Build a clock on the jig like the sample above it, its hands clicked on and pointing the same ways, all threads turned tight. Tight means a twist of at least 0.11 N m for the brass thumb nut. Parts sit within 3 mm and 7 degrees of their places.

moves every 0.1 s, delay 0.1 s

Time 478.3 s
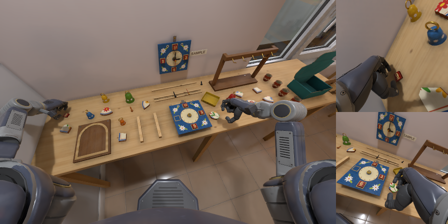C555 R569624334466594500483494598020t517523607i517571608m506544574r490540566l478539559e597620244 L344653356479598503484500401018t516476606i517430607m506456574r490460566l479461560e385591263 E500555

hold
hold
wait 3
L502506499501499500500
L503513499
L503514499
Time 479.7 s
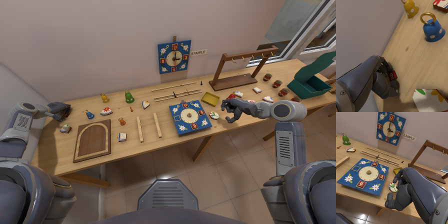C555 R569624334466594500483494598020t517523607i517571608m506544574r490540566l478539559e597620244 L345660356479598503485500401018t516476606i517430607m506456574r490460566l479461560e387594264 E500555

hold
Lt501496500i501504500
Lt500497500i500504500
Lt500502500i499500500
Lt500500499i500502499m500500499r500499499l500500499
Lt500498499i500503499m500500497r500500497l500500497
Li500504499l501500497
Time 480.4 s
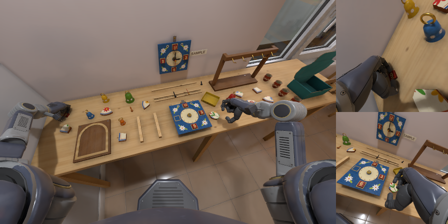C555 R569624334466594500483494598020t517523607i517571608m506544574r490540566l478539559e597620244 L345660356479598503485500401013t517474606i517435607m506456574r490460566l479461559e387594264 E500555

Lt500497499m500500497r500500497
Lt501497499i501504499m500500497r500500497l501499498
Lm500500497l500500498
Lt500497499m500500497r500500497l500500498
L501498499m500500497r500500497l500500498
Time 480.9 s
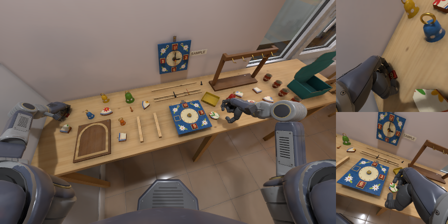C555 R569624334466594500483494598020t517523607i517571608m506544574r490540566l478539559e597620244 L345659356479598503485500401011t518472606i518435608m506456569r491460561l479461555e386594264 E500555

L501496499
L500493499i500505498m500500497r499499498l500499498
L500490499
L501488499
L501485499500499500500
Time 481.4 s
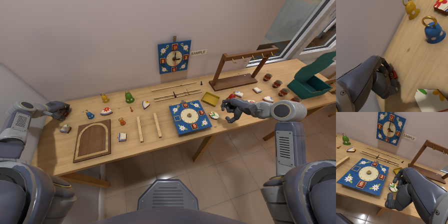C555 R569624334466594500483494598020t517523607i517571608m506544574r490540566l478539559e597620244 L345657356479598504485500401011t517472607i517435608m506456565r490460558l479460553e386593263 E500555

L502479499m500499500r500498499l500499500
L506474498e492489491
L518472495500499500500
L532473493500498500500
L542480491500498500500
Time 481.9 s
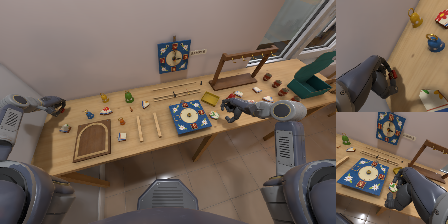C555 R569624334466594500483494598020t517523607i517571608m506544574r490540566l478539559e597620244 L348646355479598503486500401012t517472607i517435608m506455565r490458557l478459552e383589257 E500555

L548487490500498500500e498501479
L550491491500498500500e500502483
L550492491500498499500e501503487
L551493490500498499500
L550493490
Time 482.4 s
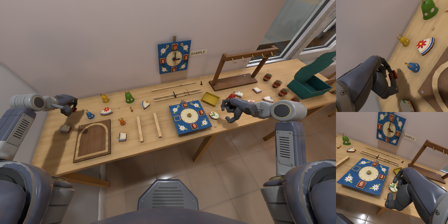C555 R569624334466594500483494598020t517523607i517571608m506544574r490540566l478539559e597620244 L376638350479598503490500400012t517472607i517435608m506455565r490458557l478459552e382591245 E500555

L550492490500498500500
L550493490e504507502
L550493490500498499500e503505506
L550493490
L549493490499498500500
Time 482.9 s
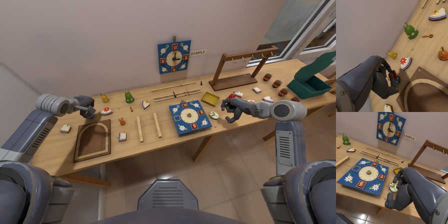C555 R569624334466594500483494598020t517523607i517571608m506544574r490540566l478539559e597620244 L401635346479598502494501400012t517472607i517435608m506455565r490458557l478459552e384594245 E500555

L549492490
L550492490500499500500
L550493490500498500500e508507526
L547494490e509505530
L543494491500499500500e511506530
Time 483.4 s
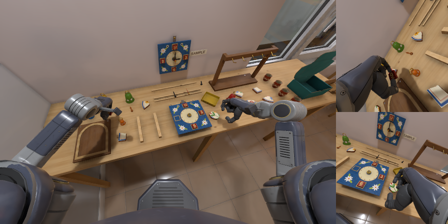C555 R569624334466594500483494598020t517523607i517571608m506544574r490540566l478539559e596620244 L428631341478598501497501400012t517472607i517435608m506455565r490458557l478459552e388599256 E500555

L535495492500499499500e511505526
L526496494500499499500
L514497496
hold
hold
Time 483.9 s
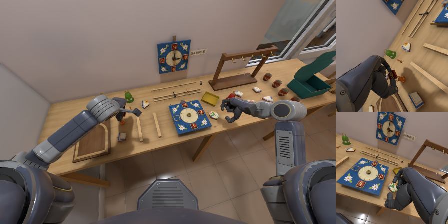C555 R569624334466594500483494598020t517523607i517571608m506544574r490540566l478539559e596620244 L445628337479598501499501400012t517472607i517435608m506455565r490458557l478459552e393602267 E500555

hold
hold
hold
L499501500
hold
hold
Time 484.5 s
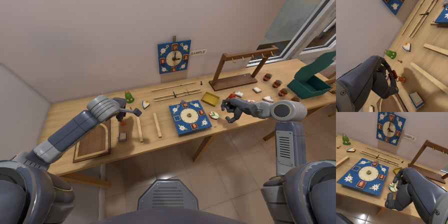C555 R569624334466594500483494598020t517523607i517571608m506544574r490540566l478539559e596620244 L444629337479598501499501400012t517472607i517435608m506455565r490458557l478459552e393602267 E500555

hold
B500498501
B501491503
B503482507
L503499499500500501500 B504473511
B505464514
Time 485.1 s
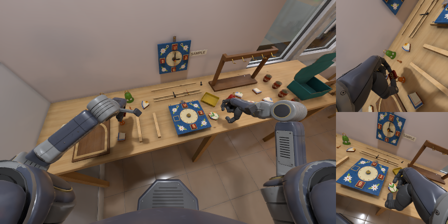C555 R569624334466594500483494598020t517523607i517571608m506544574r490540566l478539559e600620245 L445629338480598501498501400012t517472607i517435608m506455565r490458557l478459552e396602268 E500555

B506456516
B507450519
B508444521
B509440523
B510437524
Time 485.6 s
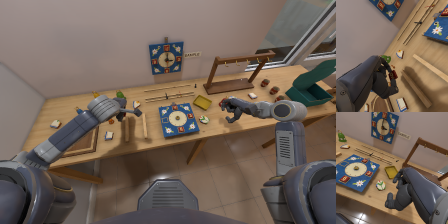C555 R569624334466594500483494598020t517523607i517571608m506544574r490540566l478539559e600620246 L445629338479598501498501400012t517472607i517435608m506455565r490458557l478459552e396602267 E500555

B511435524
B510435525
B510436525
B510438524
B509441522
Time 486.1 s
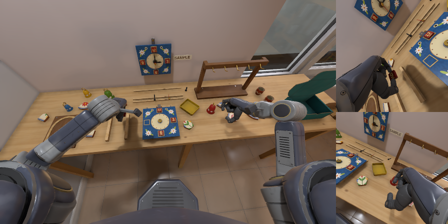C555 R569624334465594500483494598020t517523607i517571608m506544574r490540566l478539559e599620245 L444629337479598501498501400012t517472607i517435608m506455565r490458557l478459552e395602267 E500555

B508446520
B507453518
B506460515
B504467512
B503476509
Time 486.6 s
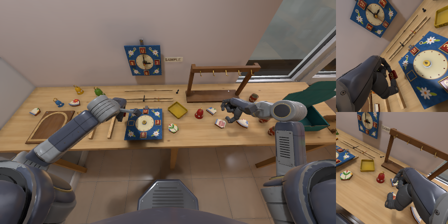C555 R568624334465594500483494598020t517523607i517571608m506544574r490540566l478539559e597620244 L444629337478598501499501400012t517472607i517435608m506455565r490458557l478459552e393602267 E500555

B502485506
hold
hold
hold
L498512499 B500499500
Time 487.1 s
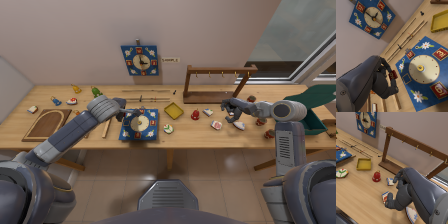C555 R568624334466594500483494598020t517523607i517571608m506544574r490540566l478539559e596620244 L444629337479598501498501400012t517472607i517435608m506455565r490458557l478459552e392602267 E500555

L499525499
L498532498
L497533498
L497528498500500499500e501505488
L498520499
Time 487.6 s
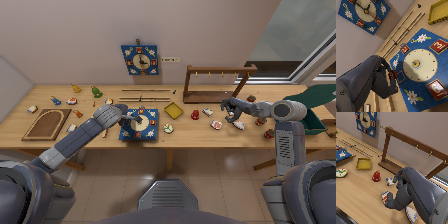C555 R569624334465594500483494598020t517523607i517571608m506544574r490540566l478539559e596620244 L443644337479598501499500400012t517472607i517435608m506455565r490458557l478459552e394606259 E500555

L499510499
hold
hold
hold
hold
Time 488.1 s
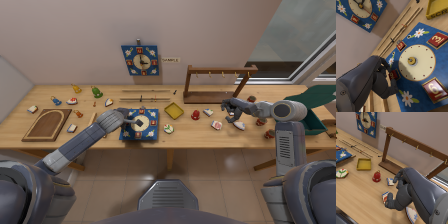C555 R569624334466594500483494598020t517523607i517571608m506544574r490540566l478539559e596620244 L443647337479598501498500400012t517472607i517435608m506455565r490458557l478459552e394607258 E500555

hold
L499499499
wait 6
L500499500499501500500
L500500501498501499500
L500502501
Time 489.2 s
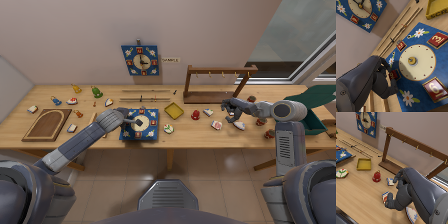C555 R569624334466594500483494598020t517523607i517571608m506544574r490540566l478539559e596620244 L443647337480598500498499400012t517472607i517435608m506455565r490458557l478459552e394607258 E500555

L500504500
L501505499
L500504499
L500502499
hold
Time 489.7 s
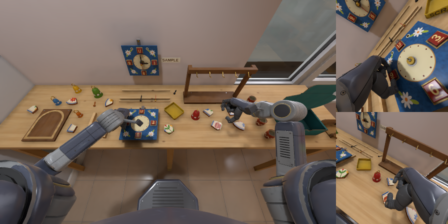C555 R569624334466594500483494598020t517523607i517571608m506544574r490540566l478539559e596620244 L443649338480598499498499400012t517472606i517435608m506455565r490458557l478459552e394607258 E500555

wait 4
L499497499
L499493499
L500493499
hold
hold
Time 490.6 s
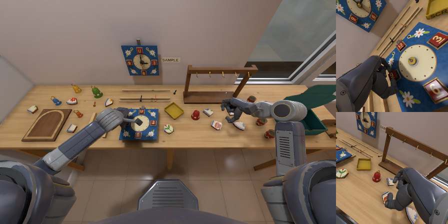C555 R569624334466594500483494598020t517523607i517571608m506544574r490540566l478539559e596620244 L443647337480598499498498400012t517472607i517435608m506455565r490458557l478459552e394607259 E500555

hold
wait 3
L501500499499500499500
L502500499498500498500
L501502499
L500504499
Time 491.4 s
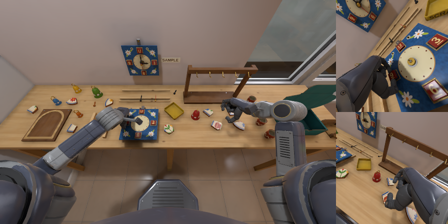C555 R569624334466594500483494598020t517523607i517571608m506544574r490540566l478539559e596620244 L444648337482598497497497400012t517472607i517435608m506455565r490458557l478459552e394607259 E500555

L499505499
L500504499
L500502499
hold
hold
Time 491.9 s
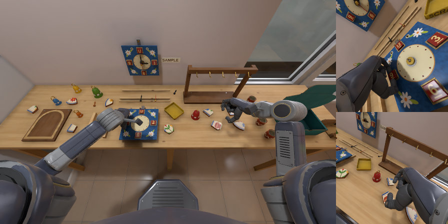C555 R569624334466594500483494598020t517523607i517571608m506544574r490540566l478539559e596620244 L443649337482598497498497400012t517472607i518435607m506455565r490458557l478459552e395607259 E500555

hold
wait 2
L500500499t499497498
hold
L499500499
L499500500
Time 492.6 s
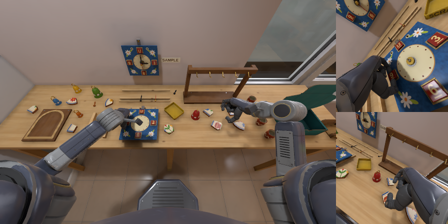C555 R569624334466594500483494598020t517523607i517571608m506544574r490540566l478539559e596620244 L443649337482598497498497400012t517472607i518435608m506455565r490458557l478459552e395607259 E500555

L499501500
hold
L499502499
L499503499
hold
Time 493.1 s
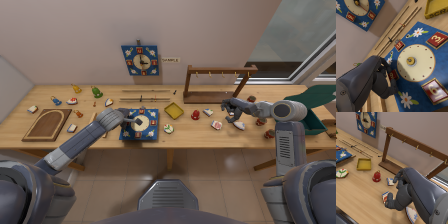C555 R569624334466594500483494598020t517523607i517571608m506544574r490540566l478539559e596620244 L443650338482598498497497400012t517472606i518435607m506455565r490458557l478459552e394607259 E500555

hold
hold
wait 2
L500500499500500500500
hold
hold
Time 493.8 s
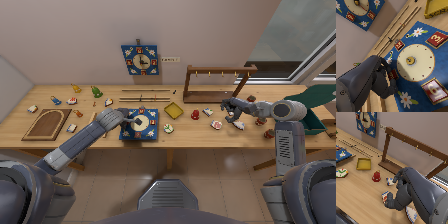C555 R569624334466594500483494598020t517523607i517571608m506544574r490540566l478539559e596620244 L443650338482598498497497400012t517472606i518435607m506455565r490458557l478459552e394607258 E500555

hold
L500499499
hold
hold
hold
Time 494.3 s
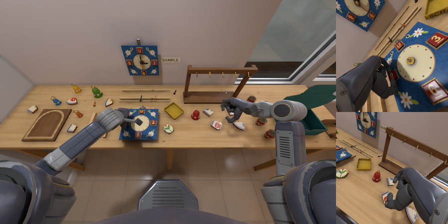C555 R569624334466594500483494598020t517523607i517571608m506544574r490540566l478539559e596620244 L443649338482598498497497400012t517472606i517435608m506455565r490458557l478459552e395607258 E500555

L500500499i501503500
L499502499t500499500i500501500
L498503499t500501500i500499500
Lt500503500i500498500
L499502499499499500500t499504500i499496500
Lt499505500i499495501
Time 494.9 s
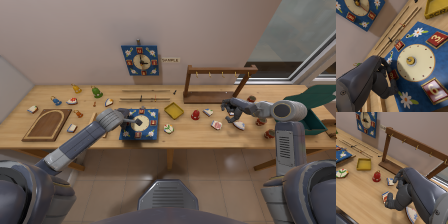C555 R569624334466594500483494598020t517523607i517571608m506544574r490540566l478539559e596620244 L443650338482598498497497400013t517473606i518435607m506455565r490458557l478459552e394607258 E500555

L499502500i499494501
Li499494502
Li499494502
L500500499i499498501m500501502r500500502l500500502
hold
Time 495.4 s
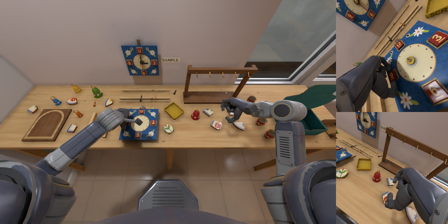C555 R569624334466594500483494598020t517523607i517571608m506544574r490540566l478539559e596620244 L443650338482598497498497400021t516478606i517429607m506456565r490458558l478459553e395608258 E500555

hold
L500500499m500500501r500501501l500501500
L500498499r500501500
L500496499
L500492499m500500501r500500501l501500501
L500486499t501500500m500500504r500501503
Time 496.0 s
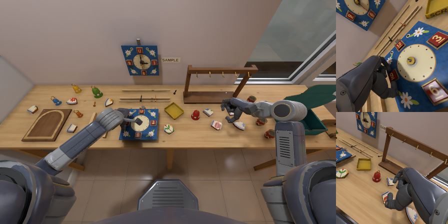C555 R569624334466594500483494598020t517523607i517571608m506544574r490540566l478539559e596620244 L443649337482598497498496400021t516478606i517428608m506456567r490459559l478459554e395607259 E500555

L501478500501499497500i500501500m500500505r500501505l500500502
L504474503502497494500t501495500i501505500m500500506r500501506l501502505
L513478512502495492500
L523486521502493490500i501505500r500500502e512503526
L529496528503492489500i500504500l500500501e517506527
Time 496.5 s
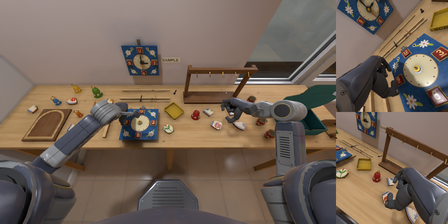C555 R569624334466594500483494598020t517523607i517571608m506544574r490540566l478539559e597620244 L446639340490599499502499400016t517475607i517432608m506456574r490460566l479461559e396607263 E500555

L532503531504492488500t500499500e521509525
L535506532504493488500t500498500e523509525
L536507533504493488500t500501500e524506526
L537507533504493489500t500499499i500504499m500500499r500500498l500499499e525503525
L537508534504493489500t500498500i500501500m500500501r499500500l500499500e526502525
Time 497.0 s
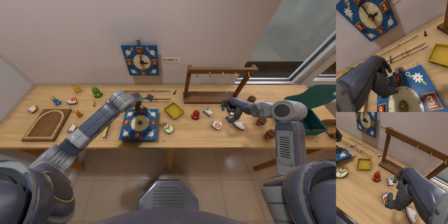C555 R569624334466594500483494598020t517523607i517571608m506544574r490540566l478539559e596619244 L467640360514599505518502402012t517472607i518435608m506456574r490460566l479461560e410610280 E500555

L537508534504493489500t500498499i500502499m500500499r500500499e526501524
L536508534504493489500t501499500i500499500m500500501r500500501l500500501e526499523
L536507534504493489500i500499500e528497522
L536507534504493489500e529495522
L536508534504493488500e531494521
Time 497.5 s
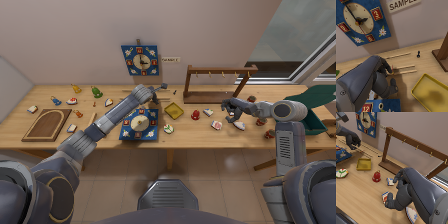C555 R569624334466594500483494598020t517523607i517571608m506544574r490540566l478539559e596620244 L488645379533594513531502405009t518470606i518436608m506457574r490460566l478461560e425609293 E500555

L536508533505492488500e532493520
L534507532505492488500
L531507530504492488500
L527508526504494491500
L521509520503496494500
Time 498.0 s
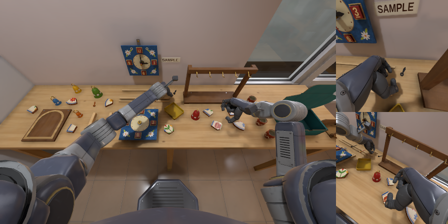C555 R569624334466594500483494598020t517523607i517571608m506544574r490540566l478539559e596620243 L508649397550583524545499410009t518470606i518436608m506457574r490460566l478461560e443605302 E500555

L513511513
L506511507
L501507502
hold
hold
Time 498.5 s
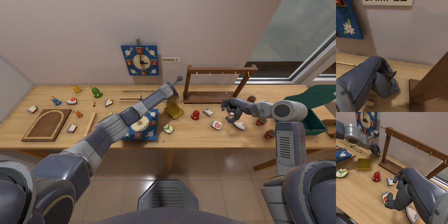C555 R569624334466594500483494598020t517523607i517571608m506544574r490540566l478539559e596620243 L514655402552581527547499412009t518470606i518436608m506457574r490460566l478461560e449603304 E500555

hold
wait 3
L498505499
L498511498501499500500
L498512498
L499509499
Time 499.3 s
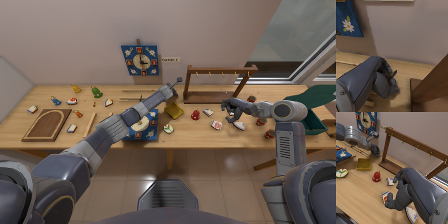C555 R569624334465594500483494598020t517523607i517571608m506544574r490540566l478539559e596620243 L514658402552581528547500412009t518470606i518436608m506457574r490460566l478461560e451604303 E500555

hold
L499503498t499496500i500504500
L499502499t499495500i500505500
hold
Li500505500
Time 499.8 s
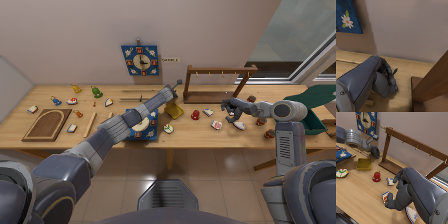C555 R569624334465594500483494598020t517523607i517571608m506544574r490540566l478539559e596620244 L513659403551581528547501412005t517468606i518439608m506457574r490460566l478461560e451604304 E500555

Li501505500
Lt500502499i500501499
Lt501499499i501502498m500500498r500500498l501500498
Lt501498498m500500497r500500497
Lt501497499i501504499m500500497l501500497
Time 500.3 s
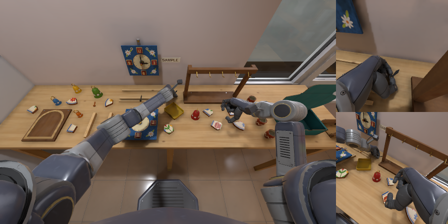C555 R569624334465594500483494598020t517523607i517571608m506544574r490540566l478539559e596620244 L513659403551581528547501412003t517467606i518442607m506457574r490460566l479461560e451604304 E500555

Lt500497499m500500497r500500497
Li500505498m500500497r500500497l500500498
Lt500497499m500500497r500500497l500500498
Lm500500497r500500497l500500498
Lt500496498i501506497m500500497l500500498
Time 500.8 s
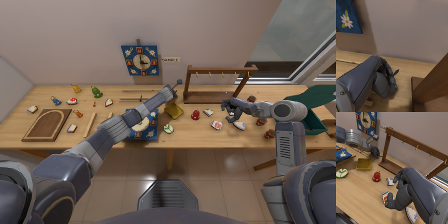C555 R569624334465594500483494598020t517523607i517571608m506544574r490540566l478539559e596620244 L513659403551581528547500412002t518467606i518442608m506457568r490460560l479460555e451604304 E500555

L499500498t501493496i502509495m500499498r500499498l500499498
L499498498t501491496i502510495m500499498r500499498l500499498
L499494499m500499498l500499498
L500490499t500493497i501508496m500499498r500499498l500499498
L499487499t500496498i501505497m500499498
L497487497500501499500r500499499
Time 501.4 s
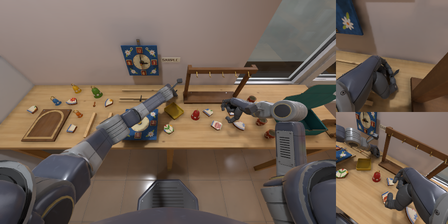C555 R569624334465594500483494598020t517523607i517571608m506544574r490540566l478539559e596620243 L513657402552581528547500412003t518467607i518442608m506456564r490459558l478459552e450604303 E500555

L491488490500504499500r499498499e480503497
L484490481500509500500
L476490472500513500500t500495497
L472488466500515500500t501494497i501506497
L470486463500517500500t501493496i501507496e454509475
